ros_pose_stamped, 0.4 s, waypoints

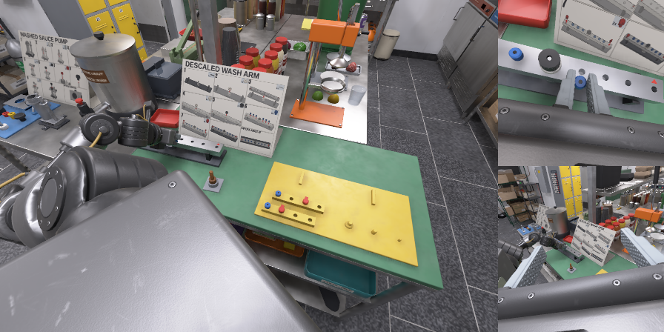R 325 11 581, 20 97 -10, 97 -19 15, 110. L 284 696 105, 61 42 -68, 57 -82 0, 18. Base. Head 50 49. Camera 101 60 631, 42 50 -75, 76 -64 0
right_pose: {position: {x: 0.3253, y: 0.0113, z: 0.5806}, orientation: {x: -0.540, y: -0.510, z: -0.549, w: 0.383}}
right_gripper: {position: 0.1100}
left_pose: {position: {x: 0.2836, y: 0.6960, z: 0.1048}, orientation: {x: -0.875, y: -0.271, z: -0.383, w: 0.119}}
left_gripper: {position: 0.0176}
base: {forward: 0.0000, left: 0.0000, turn_left: 0.000}
head: {pan: 0.870, tilt: 0.852}

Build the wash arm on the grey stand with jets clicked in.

right_pose: {position: {x: 0.3253, y: 0.0114, z: 0.5806}, orientation: {x: -0.540, y: -0.510, z: -0.549, w: 0.383}}
left_pose: {position: {x: 0.3043, y: 0.7064, z: 0.0998}, orientation: {x: -0.875, y: -0.271, z: -0.383, w: 0.119}}
left_gripper: {position: 0.0003}
